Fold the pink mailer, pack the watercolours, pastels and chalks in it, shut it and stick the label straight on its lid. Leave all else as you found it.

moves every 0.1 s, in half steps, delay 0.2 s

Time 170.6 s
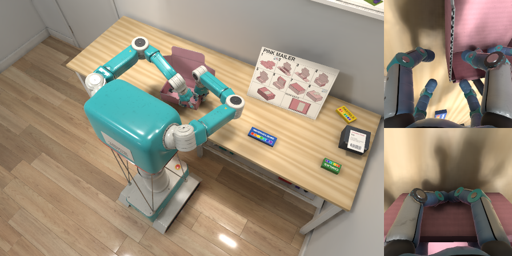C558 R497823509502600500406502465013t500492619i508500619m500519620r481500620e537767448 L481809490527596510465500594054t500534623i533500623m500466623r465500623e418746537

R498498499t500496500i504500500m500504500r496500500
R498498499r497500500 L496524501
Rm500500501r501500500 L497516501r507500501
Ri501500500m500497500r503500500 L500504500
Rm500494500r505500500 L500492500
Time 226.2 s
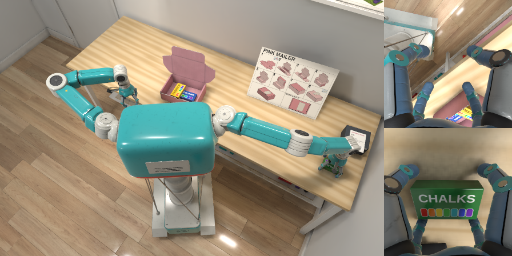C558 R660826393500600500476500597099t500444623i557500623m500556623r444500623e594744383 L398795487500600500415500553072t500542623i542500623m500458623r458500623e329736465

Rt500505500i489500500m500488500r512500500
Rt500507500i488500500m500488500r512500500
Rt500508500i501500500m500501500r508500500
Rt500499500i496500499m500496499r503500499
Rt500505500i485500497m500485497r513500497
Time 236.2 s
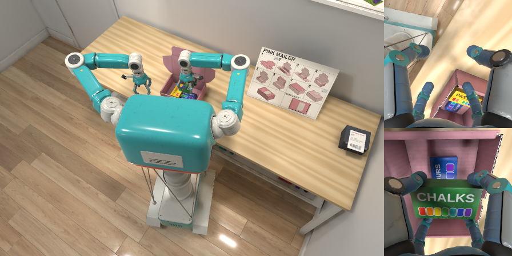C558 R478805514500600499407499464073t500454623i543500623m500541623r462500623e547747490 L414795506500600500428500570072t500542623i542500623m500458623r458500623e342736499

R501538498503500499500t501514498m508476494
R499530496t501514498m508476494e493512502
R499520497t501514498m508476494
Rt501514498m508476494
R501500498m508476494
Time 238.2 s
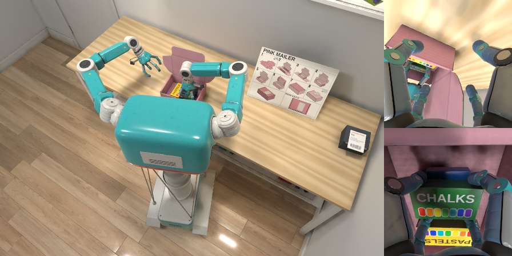C558 R479820515500600501407501464073t500454623i543500623m500540623r462500623e546753490 L429797550552584484439550562089t500551623i551500623m500449623r449500623e350753507

L509494465500500500500
R501510498 L477496455
L476494444
L488498439505500497500
L500502439510500495500r503500500
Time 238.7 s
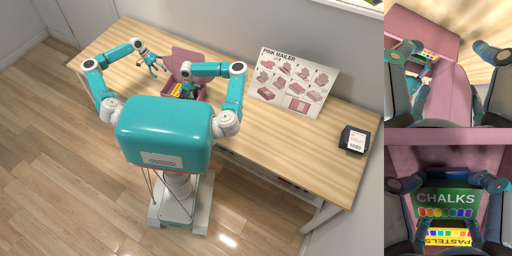C558 R478820515500600501407501464073t500454623i543500623m500540623r462500623e546753490 L437797545555582483440553560089t500551623i551500623m500449623r448500623e352754507

L519502445515502492500e473490481
L535500457517502493500r505500500
L548496469517502493500r506500500
L555496480515502492500r506500500
L561500494515502492500
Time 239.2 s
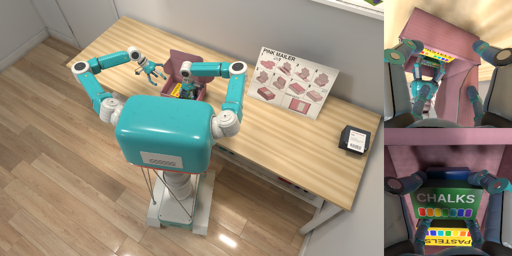C558 R479820515500600501407501464073t500454623i543500623m500540623r462500623e546753490 L440798531559580493442548566089t500551623i551500623m500449623r447500623e344752502

L564504510517502493500
L557504520512502495500
L544502527505500497500r498500500
L529502526r497500500
L518502523r495500500
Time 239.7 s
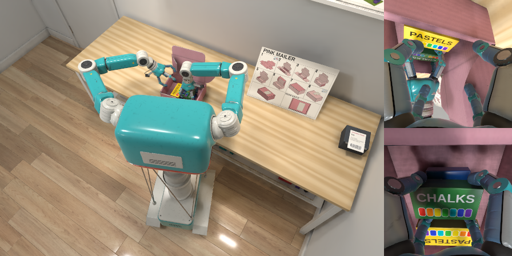C558 R479820515500600501407501464073t500454623i543500623m500540623r462500623e546753490 L454799531563577502445543572089t500551623i551500623m500449623r453500623e351754507

L490496499497500501500r494500500
L458490468r493500500
L436486463492500504500r494500500
L431488480485500508500r495500500
R503506499 L429490507478500510500
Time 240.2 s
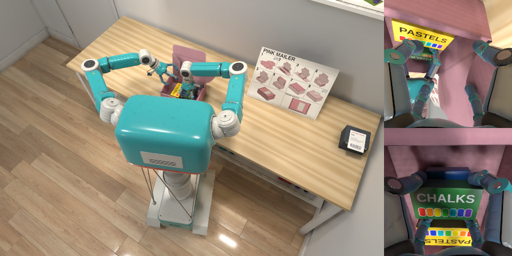C558 R479820515500600501407500464073t500454623i543500623m500540623r462500623e546753490 L454799532563577501445544572089t500551623i551500623m500449623r450500623e351755507

R501502498 L426490527478500510500r499500500
R501500498 L448490525483500507500r502500500
L477494512
L497496501
hold
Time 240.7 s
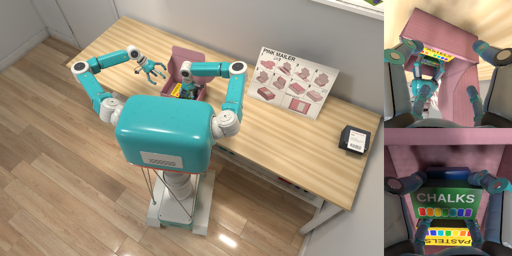C558 R479820515500600501407501464073t500454623i543500623m500540623r462500623e546753490 L435797534558581489442551563089t500551623i551500623m500449623r447500623e343752501

hold
L501498498
Rt500508499i486500498m500486497r513500497 L495496488503504505500t500493500i492500500m500507500r508500500
Rt500501500i499500500m500499500r501500500 L483490467506512513500t500488500i488500500m500511500r512500500
R501492498t500499500i501500500m500501500r499500500 L482486452510516520500i488500500m500511500r512500500
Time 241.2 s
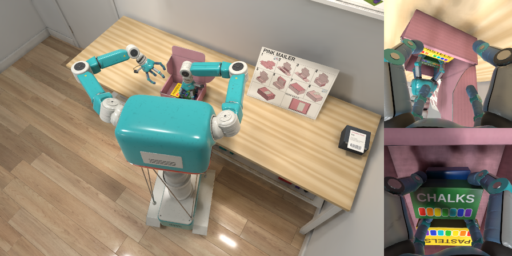C558 R479820515500600501407500464073t500454623i543500623m500540623r462500623e546753490 L435797534557581488442551564089t500551623i551500623m500449623r448500623e343752501

R501476498t500498500i502500500m500502500r498500500 L493486449512518523500t500490500i488500500m500512500r512500500
R501450498t500497500i503500500m500503500r497500500 L510490455509518524500t500489500i488500500m500512500r512500500
R501422498t500493500i506500500m500509500r490500500 L527494460509518524500t500489500i488500500m500512500r512500500
R506406487500504506500t500492500i508500500m500512500r486500500 L541498465511518525500t500497500i495500499m500506499r505500499
R518410462503512516500t500496500i506500500m500509500r489500500e560454477 L551502472512520523500t500487496i481500494m500520493r519500494
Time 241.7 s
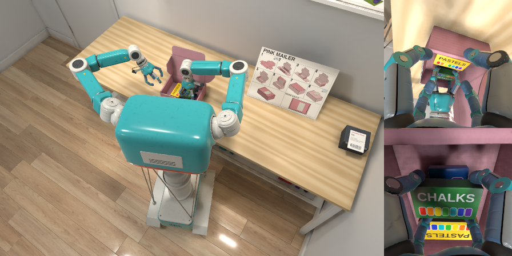C558 R479816515500600500407500464079t500451623i547500623m500544623r459500623e546751490 L433795523541591489444535575058t500535623i535500623m500464624r464500623e344746502

R541428444507518523500t500501500i503500500m500504500r495500500e592464460 L557506478512518523500t500498500i499500500m500502499r502500500e585484542
R567454440509520526500 L561508486511518525500t500490497i486500495m500514495r513500496
R588474446507520525500 L561510492510518522500t500502502i505500503m500494503r495500503
R601486459507520525500 L559516498510518522500i505500502
R606490471507520525500 L554524507510516520500
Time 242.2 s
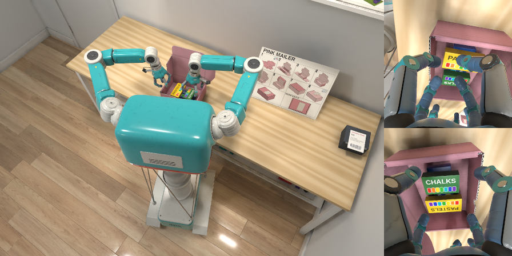C558 R487796505485599506404487475094t500446623i553500623m500554623r446500623e565741482 L446797517518598494452514587032t500524622i521500621m500479621r478500621e364742512

R609492480507520525500 L549534511509512518500
R606498492507520525500 L538544514505508512500t500501500r499500500
R596502508507520525500e563494380 L526554519503504505500
R572508531509522526500 L515552517502502501500
R532514565508522528500 L507536511
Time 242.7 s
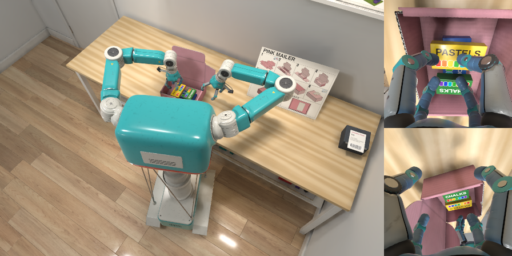C558 R515794498464592517407465491094t500446623i554500623m500554623r446500623e595743450 L459805519500600499463501593039t500526623i526500623m500474623r474500623e387744517

R487518582505518523500 L501524504
R444512577 L500520500
R434502544 L499514497
R455494496 L497512497
R477494461502502501500
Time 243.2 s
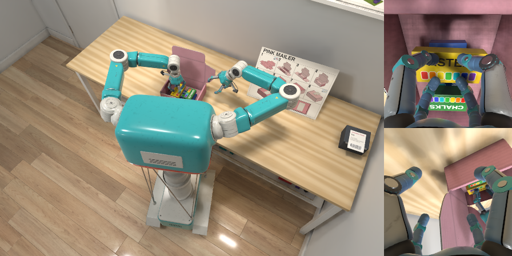C558 R518797515450582529415447503094t500446623i554500623m500554623r446500623e597749449 L462815522500600500463500593040t500526623i526500623m500474623r474500623e390749517

R478494445
R467498445503500499500 Li501500501r499500501
R459502458510498495500r502500500
R450502473514498494500r504500500e482502530
R445500489514498494500r506500501 Lm500499501r498500501
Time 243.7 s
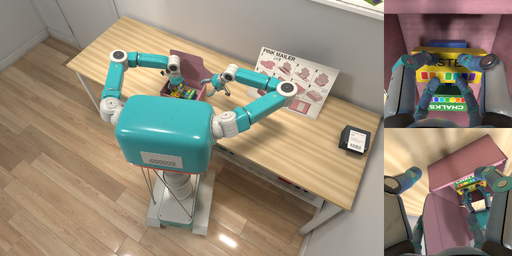C558 R509797507451582530415448504094t500446623i554500623m500554623r443500623e596749451 L462815522500600501464500593040t500526623i526500623m500474623r474500623e390750517

R441498507517498493500r507500501
R442498524517498493500r506500501
R449500536517498493500r505500501
R461502549517498493500 Lt500500501i501500502m500499502
R476502555514498494500
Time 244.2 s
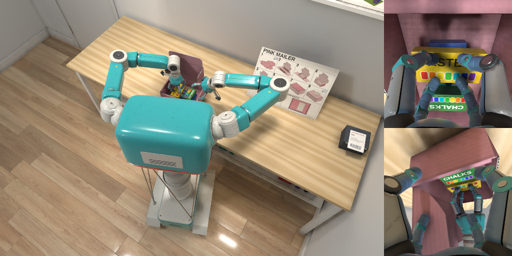C558 R496798506456579542412453497094t500447623i554500623m500554623r448500623e589752462 L462815522500600501463500593040t500526623i526500623m500474623r474500623e390750517

R487504553r498500500
R497502543r496500500 Li502500501r498500501
R502502532r494500499
R505498506r493500499
R504492461497500501500r492500499 Lm500498501
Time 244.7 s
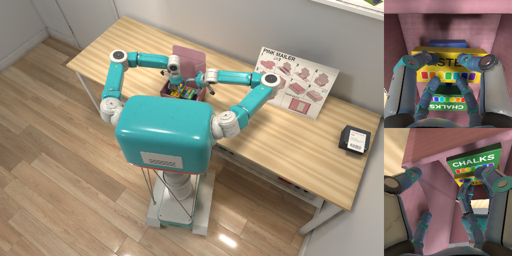C558 R490799519458577549410456492094t500447623i554500623m500554623r453500624e581755470 L462815522500600500463500593039t500526624i526500623m500474623r473500623e390750517

R511486432493500502500 Lt500501500
R526488431486500504500r494500500
R547490446481500508500 L497506497t500501499i503500501
R565488460478500510500 L499494497
R561488473481500508500r502500500e545466430 L499488497
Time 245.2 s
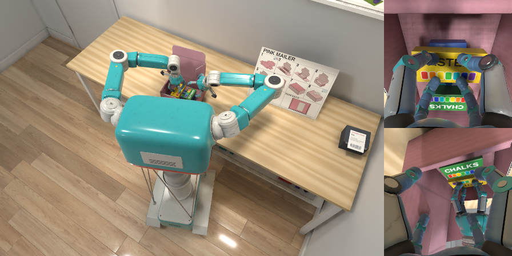C558 R494798507456579543411454495094t500447623i554500623m500554623r445500623e589752462 L462815522500600500463500593040t500527623i526500623m500474623r473500623e390750517

R531492487r503500500 L499488497t500499500i501500500
R508496496r503500500 Li499500499m500500499r501500499
Lm500501499
hold
Li499500500
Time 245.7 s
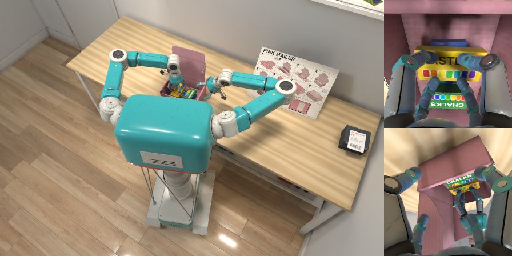C558 R504797503453581535414449500094t500447623i554500623m500554623r446500623e595748452 L461814522500600500463500593041t500526623i527500623m500473624r473500623e390749517

hold
R499496497 L498494499
R499496497
hold
hold
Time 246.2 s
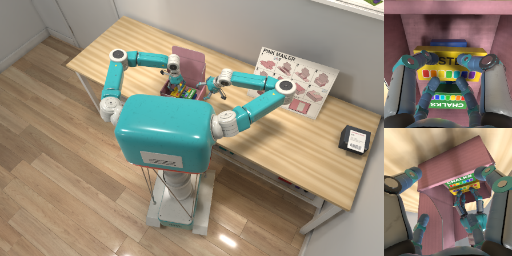C558 R504797503453581535414449500094t500447623i554500623m500554623r446500623e594748453 L461814522500600500463500593040t500526623i526500623m500473623r473500623e390748517

R497502497503490499500t500503500i496500500m500496500r504500500 L509454486506500495500t500504500i504500500m500497500r496500500
R494506492505482497500t500511500i488500500m500488500r512500500 L516410476512500489500t500512500i512500500m500488500r488500500
R495508490508478496500t500511500i488500500m500488500r512500500 L517390474516502488500t500520500i520500500m500480500r480500500
R495510490508478496500t500508500i488500500m500488500r512500500 L512392476516502488500t500524500i525500500m500475500r475500500
R494510492506478495500t500504500i490500500m500489500r511500500 L510392482514500488500t500526500i527500500m500473500r473500500
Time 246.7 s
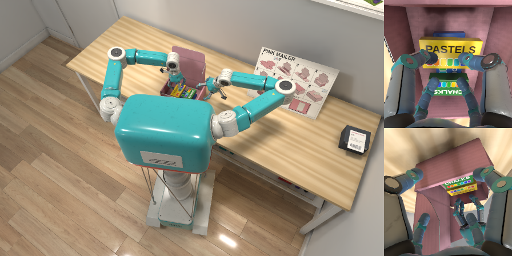C558 R503797502451581533413450494086t500451623i549500623m500550623r450500623e594748453 L463804519504600505463497593048t500531623i530500623m500470623r470500623e389743517

R494508492506478495500t500503500i495500500m500495500r505500500 L509390486514500488500t500526500i528500500m500472500r472500500
R496508492508478496500t500504500i495500500m500495500r505500500 L509390490514500488500t500518500i520500499m500480499
R496508492507478498500t500505500 L511392497514502488500
R495508494507478498500t500505500i498500500m500498500r502500500 L514396515516502488500t500504499
R495510494506480495500t500502500i497500499m500496499r504500499 L521402532516502488500t500501500
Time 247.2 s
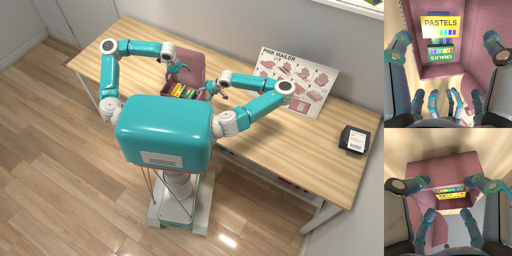C558 R502801500448581528415455472063t500460623i537500623m500536623r464500623e594750453 L466776515515597519463488592126t500570624i570500624m500430624r430500624e386727514

R495512494503488497500t500506499i489500498m500489498r511500498 L527410548516500488500
R495512496503494499500t500501500i500500501m500501500r499500500 L529418560516500488500
R492514498i503500501m500503501r497500501 L534432572514500490500
R492514498 L537448581511502493500
R496514501 L539472590
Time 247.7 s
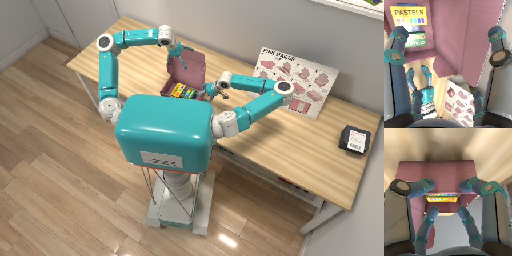C558 R501805499446581523419458459049t500467622i529500622m500529622r471500622e594752454 L472751526526591532463478590127t500573623i572500623m500428623r427500623e388717510

R496514501500500500500 L541490595503500499500
R494516500m500501500r499500500 L541502597
R494516500 L538510592
R496514501 L526542563
R496514499 L515570532
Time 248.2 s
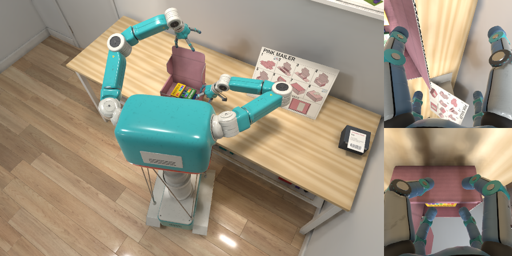C558 R499810499446581523419458458055t500466623i534500623m500534623r466500623e592756456 L485745553529589536463476590127t500573623i572500623m500428623r428500623e406720510

R496514499 L504554514
L501518504
hold
hold
hold
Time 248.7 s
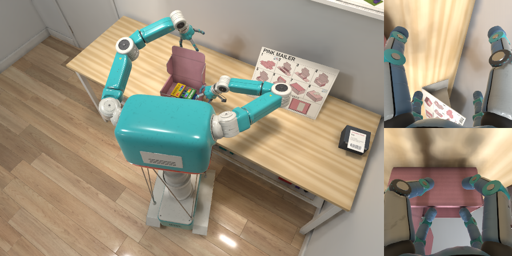C558 R498811500445580525420458458056t500466623i534500623m500535622r466500622e593757456 L488755560529588536463476589127t500573623i572500623m500428623r428500623e408725511

hold
Rm500500502r500500502 L499498502
hold
L499498502
hold
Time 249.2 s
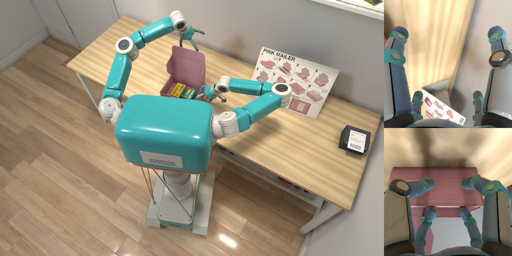C558 R498811500445580525420458458056t500466623i534500623m500535622r466500622e593757456 L488755560529588537462476589127t500573623i572500623m500428623r428500623e408726511

hold
L487492469497498503500
L472486437494498506500
Rr499500501 L464486421493498508500
L467496418492496512500
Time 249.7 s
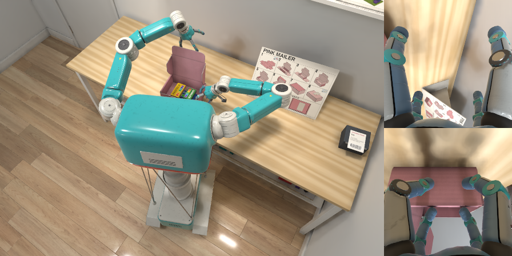C558 R498811500444579525420457458056t500466623i534500623m500535623r466500623e593757455 L487755557528589536462476589127t500573623i572500623m500428623r428500623e406725511

L467506418489496513500
L467514420489498513500
L467524425489498513500
L471534428489498513500e486496498
L472544430488498511500i503500499
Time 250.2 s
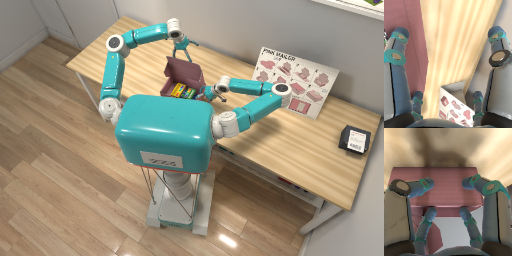C558 R498811500445579525420457458056t500466623i534500623m500535623r466500623e593757455 L477756536518594530462478590127t500573623i571500624m500428623r428500623e397721511

L471552434487498508500
L472562437486500506500
L473570439486500506500i503500499
Rr499500501 L476580444487502506500m500497499
R504508499497500495500 L481578454490502505500i500500499m500496499
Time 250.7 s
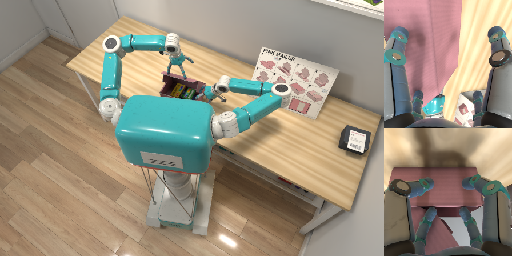C558 R498811500444579524420457457055t500466623i534500623m500534623r465500623e593758456 L468771516509598519462486591127t500573623i573500623m500430624r428500623e391725513

R530484505497500491500e507468492 L488560471i499500500m500498499
R558458516498502487500 L495536484497500501500m500500499
R568448545501502484500m500499500r501500500 L498526487497500501500m500501500
R563462573501502477500m500499499r501500499 L496526486
R541476595500502475500r501500499 L495526490t500499500r502500501
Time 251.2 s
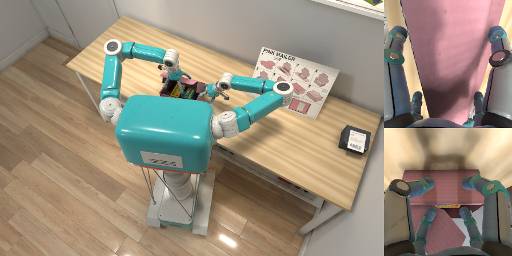C558 R504807502449582524418461458056t500466623i534500623m500535624r464500624e594752453 L465786507506599513463490592127t500573623i573500623m500427623r426500623e390731515

R517484604498504472500 L496526492r503500501
R488492605500504473500 L496526492497500501500
R463500604500504473500e414492592 L495530494i498500501r504500501
R444506598500504473500e398490591 L497532497t500497501r505500502
R432506588502502473500e385494585 L497534497
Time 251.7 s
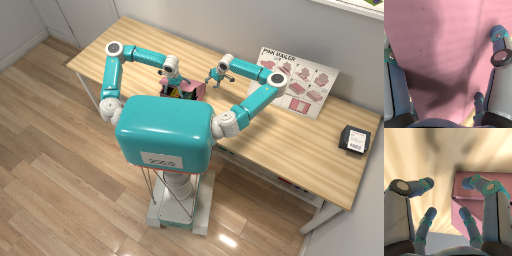C558 R513802526469592524410480460055t500466623i534500623m500534623r465500623e585747466 L464793504506599513463490592127t500574622i574500622m500427623r425500622e390735516

R418510573502502475500e378498573 L499534497i497500502m500501501r506500503
R408514559502504475500e367500563 L499534497t500496502
R404520539502504475500e367504548 L497532495t500495502i497500502r507500503
R414524521502502480500e385510531 L497528495i496500502
R447518508 L501518498r507500502
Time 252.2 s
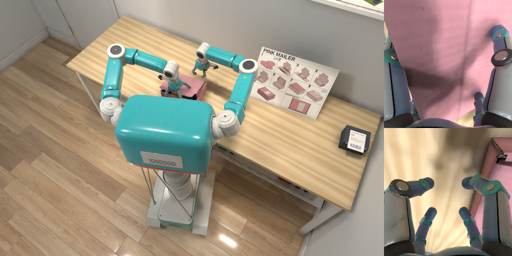C558 R494805548492597525407502463055t500466623i534500623m500534623r465500623e553746488 L463802503506599512463491592127t500574622i574500623m500427623r425500622e391740516

Li497500501r507500502
Lr507500502
L499502502m500501500
Lt500496502
Li499500500
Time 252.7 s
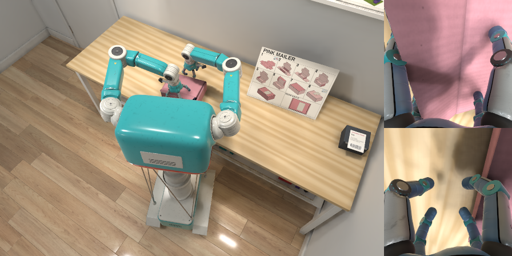C558 R482809551501597525408511464055t500466623i534500623m500534623r465500623e537748492 L463806503506599512463491592127t500573623i572500624m500427623r427500623e391742517

hold
R502498501 Lt500496501
L499498502497502501500
Li501500500m500499500r504500502
L500498500497500501500t500497501
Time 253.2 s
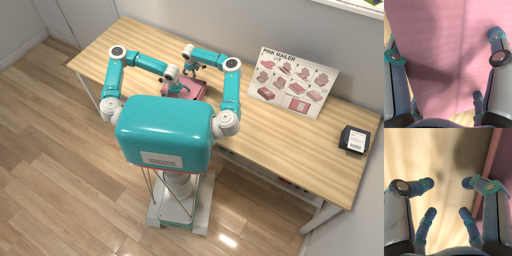C558 R483809551501597526408511463055t500466623i534500623m500534623r465500623e538748492 L463806503505599512463491592127t500572623i571500624m500428623r429500623e391742517

Lr503500502
R497486503493500496500 Lt500498501
R493466510482498490500 Lr503500501
R483456495480498491500 Li498500500m500501500
R477460461 Lt500499500
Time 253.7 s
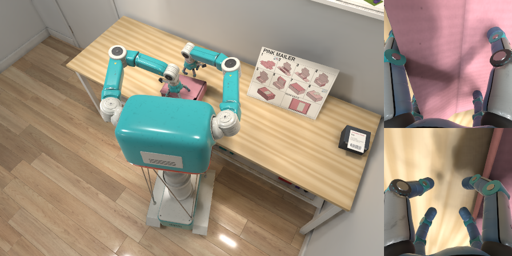C558 R482806552504598520408512462055t500466623i534500623m500534623r465500623e532747492 L463806503505599512463491592127t500572624i574500623m500427623r429500624e391742517

R477476440 Lr502500500
R476498436500500500500
R480516452e511498499
R490524474 Lr501500501
R497518491 L499496497500498500500t500499501i500500501
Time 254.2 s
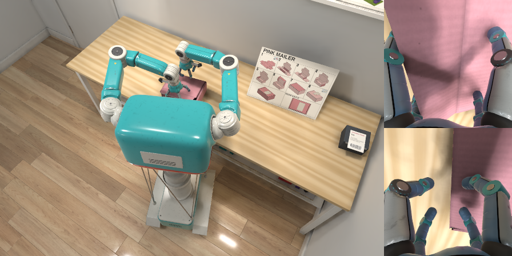C558 R476803540506599515408511461055t500466623i534500623m500534623r465500623e534743492 L463806503505599511463491592127t500572623i572500623m500427623r428500623e391742517

L495490488503496499500
Rm500501500 L495476484503496499500
L496458486497496501500t500501500r499500500
L499448496495498503500
L505448510492500504500t500501499r499500499
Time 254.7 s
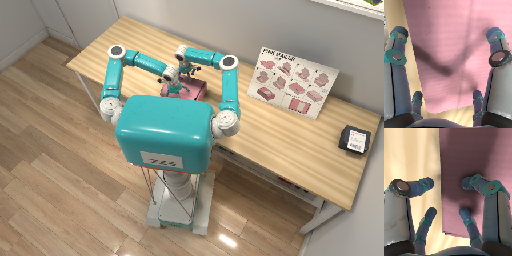C558 R476805539506599515408511461055t500466623i534500623m500534623r465500623e534744492 L462803500505599513461490591127t500571624i573500623m500427623r429500624e391741517

L506460514
L504478508496500501500
hold
Rm500502501 Lr499500500
hold
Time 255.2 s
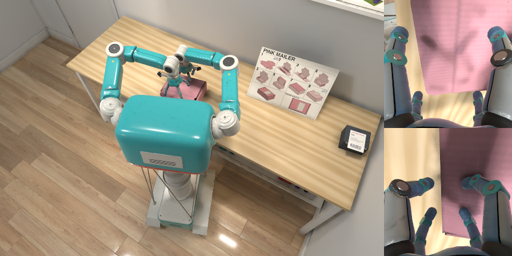C558 R476805539506599515408511461055t500466623i534500623m500534623r465500623e534744492 L463794502504600508460494592127t500572623i572500624m500427623r428500623e391736516

hold
Ri501500501
L499500497
L499500497502500501500
hold
Rm500503501
Ri502500500
L501500503
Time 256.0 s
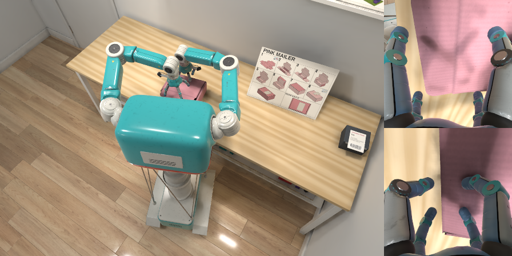C558 R476805539506599515408511461055t500466623i534500623m500534623r465500623e534744492 L463794502503600509460493592127t500572623i572500624m500427623r427500623e391736516

L507506517500504500500
L511514531
L510528526500502500500
Rm500504501 L506540514503502499500
L501540504
L498532499
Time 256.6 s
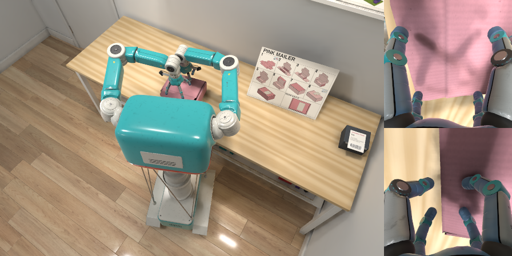C558 R476805539505599515408511461055t500466623i534500623m500534623r465500623e534744492 L465798507503600508462494592127t500572623i572500624m500427623r427500623e392739516

Rm500504500 L497524495503500499500i500500499e502508501
R500496500i499500500 L498518493505500497500
R505482506500502500500 L498506493505500497500
R512468516500504500500m500501500 L499502496i501500500
R523476545500504500500m500498500
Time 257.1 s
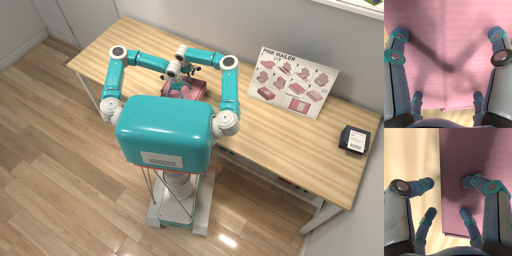C558 R476806539506599515408511461057t500466623i535500623m500536623r465500623e534744492 L465806507505599511463492592127t500572623i572500623m500427623r427500623e392743517

R532496571502502501500m500497500
R533520574513498504500
R528532557523496507500
R516530524517498505500
R501522498
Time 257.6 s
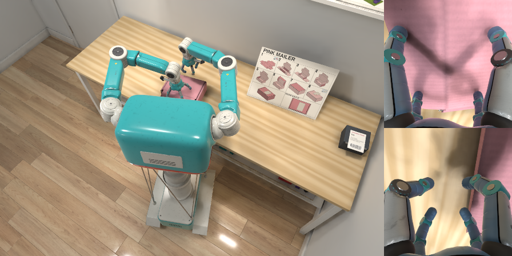C558 R482804552504598518408511463056t500466623i535500623m500535623r465500623e532746492 L465807507505599511462491592127t500572623i573500623m500427623r427500623e392743517

R496510492 Li499500500
R497502495502500501500
hold
Li499500501
R501496498t500496500i504500500m500504500r496500500
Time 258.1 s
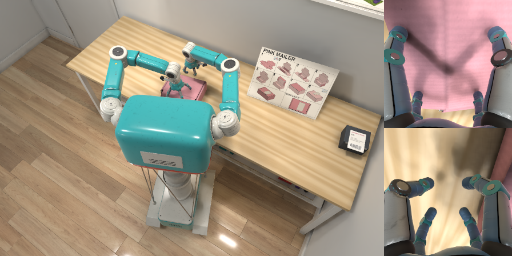C558 R483809555501597526408511463056t500466623i535500623m500535623r465500623e536749492 L465807507505599511462491592127t500572623i573500623m500427623r427500623e392743517

Rt500487500i513500500m500513500r487500500e501490498
Rt500480500i521500500m500520500r480500500
Rt500478500i525500500m500525500r475500500 Lm500499500
Rt500473500i527500500m500527500r473500500
Rt500481500i519500499m500520499
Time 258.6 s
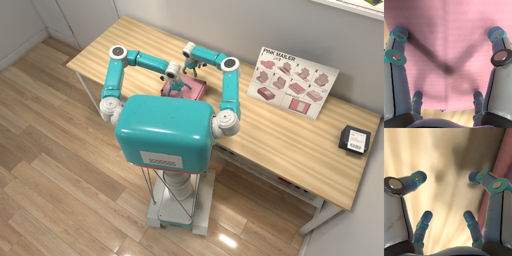C558 R484809555501597526408511463086t500450623i549500624m500549624r451500624e536748492 L465807507505599511462491592127t500572623i573500623m500427623r427500623e392742517

Rr490500499
Rm500503499 Li498500500m500500501
hold
hold
Lm500502500
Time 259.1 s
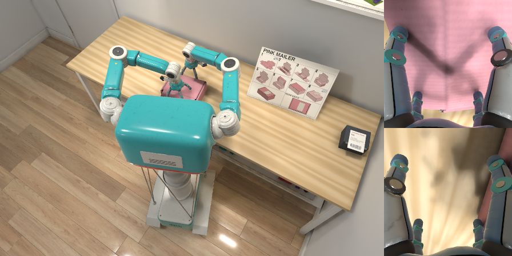C558 R484809555501597526408511463126t500427623i572500623m500573623r428500624e536748492 L465807507505599511462491592127t500572623i573500623m500426623r427500623e392743517

L499504497505500497500
L499508496509500497500i499500501
L501510498517500493500m500502500
L501512503524500491500
L502510507526500490500
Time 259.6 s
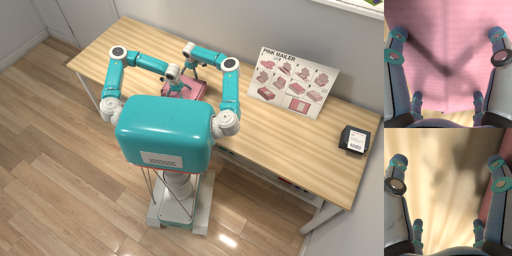C558 R483809555501597526408511463126t500427623i572500623m500573623r428500623e535748492 L465808507507599515462488592127t500572623i574500623m500426623r427500623e392743517

L503510509524500491500
L503510511519500492500i496500502m500503501
L505508512515500492500
L503506509m500503502
L499504504i494500502
